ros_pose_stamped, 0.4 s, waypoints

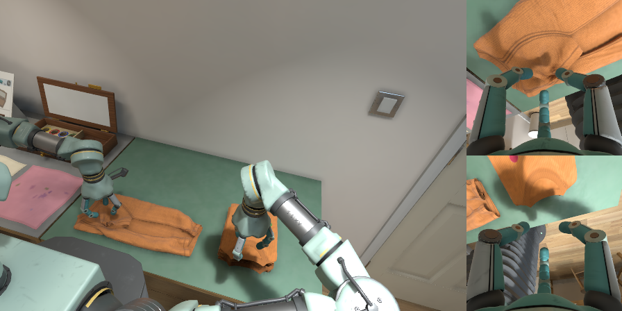R 344 -355 186, 0 0 -100, -71 -70 0, 55, tips 0 -36 147, 31 18 147, -31 18 147. L 402 131 70, 0 0 -100, -1 -100 0, 44, tips 0 30 147, 26 -15 146, -26 -15 147. Base. Camera -70 -363 819, 76 13 -63, 25 -96 10
right_pose: {position: {x: 0.3443, y: -0.3548, z: 0.1859}, orientation: {x: 0.922, y: -0.387, z: 0.001, w: 0.000}}
right_gripper: {position: 0.0552}
right_thumb: {thumb_x: 0.0000, thumb_y: -0.0357, thumb_z: 0.1467}
right_index: {index_x: 0.0307, index_y: 0.0180, index_z: 0.1469}
right_middle: {middle_x: -0.0307, middle_y: 0.0178, middle_z: 0.1472}
left_pose: {position: {x: 0.4024, y: 0.1312, z: 0.0701}, orientation: {x: 1.000, y: -0.003, z: -0.001, w: 0.000}}
left_gripper: {position: 0.0438}
left_thumb: {thumb_x: 0.0000, thumb_y: 0.0298, thumb_z: 0.1466}
left_index: {index_x: 0.0258, index_y: -0.0151, index_z: 0.1464}
left_middle: {middle_x: -0.0260, middle_y: -0.0151, middle_z: 0.1467}
base: {forward: 0.0000, left: 0.0000, turn_left: 0.000}

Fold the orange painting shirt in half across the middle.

right_pose: {position: {x: 0.3443, y: -0.3549, z: 0.1858}, orientation: {x: 0.922, y: -0.387, z: 0.001, w: 0.000}}
right_gripper: {position: 0.0554}
right_thumb: {thumb_x: 0.0000, thumb_y: -0.0356, thumb_z: 0.1467}
right_index: {index_x: 0.0298, index_y: 0.0174, index_z: 0.1468}
right_middle: {middle_x: -0.0301, middle_y: 0.0180, middle_z: 0.1471}
left_pose: {position: {x: 0.4317, y: 0.1268, z: 0.0699}, orientation: {x: 1.000, y: -0.004, z: 0.004, w: -0.001}}
left_thumb: {thumb_x: 0.0000, thumb_y: 0.0295, thumb_z: 0.1465}
left_index: {index_x: 0.0259, index_y: -0.0152, index_z: 0.1464}
left_middle: {middle_x: -0.0261, middle_y: -0.0152, middle_z: 0.1466}
base: {forward: -0.0001, left: 0.0003, turn_left: 0.000}
